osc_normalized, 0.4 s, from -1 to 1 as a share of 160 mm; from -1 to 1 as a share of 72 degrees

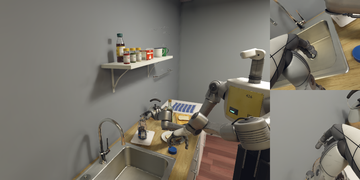R 645 -458 1117, 85 -34 -41, -37 -93 0, 40, tips 13 12 129, 16 90 130, 6 47 80, -11 44 71. L 522 -86 1064, 0 0 -100, -86 52 0, 85, tips 10 0 134, 26 -102 135, 7 -101 135, -11 -43 71. Camera 1035 656 1697, -29 -92 -27, -95 31 -4

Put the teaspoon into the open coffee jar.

[-0.151, 0.126, 0.303, 0.000, 0.000, 0.000, 0.22, 0.000, 0.000, 0.000, 0.000, 0.000, 0.000, 0.000, 0.000, 0.000, 0.000, 0.000, 0.000, 0.000, 0.000, 0.000, 0.000, 0.000, 0.000, -0.64, 0.000, 0.000, 0.000, 0.000, 0.000, 0.000, 0.000, 0.000, 0.000, 0.000, 0.000, 0.000]
